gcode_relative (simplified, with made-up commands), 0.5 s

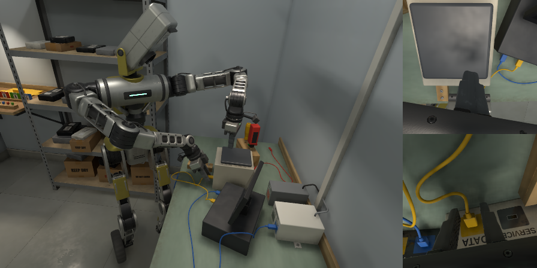R 346 234 31, 33 41 -85, -78 63 0, 30. L 402 302 218, 0 0 -100, 62 -78 0, 0. Base. Camera 1020 -239 697, -75 47 -47, 51 86 5

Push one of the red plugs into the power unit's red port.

T1 G91 G1 X-1.1 Y-27.4 Z45.4 A1.9 B3.1 C-0.9 S29.7
T2 G91 G1 X0.1 Y52.3 Z8.8 A1.0 B-0.1 C-6.1 S15.0
